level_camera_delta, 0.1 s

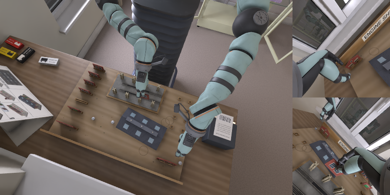R 10 614 282, 3 99 -11, -27 -10 -96, 0, tips 14 33 105, 19 44 106, 4 44 106. L 150 610 62, 0 100 0, 33 0 94, 20, tips 13 -17 104, 13 -62 106, 6 -36 62. Base. Camera 758, 4 92 40, 100 -4 0

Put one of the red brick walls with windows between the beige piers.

R519509499500499500500t501514494i499491496m500495497 L500500500500500500501t500500500i500500500m500500499 B500500500
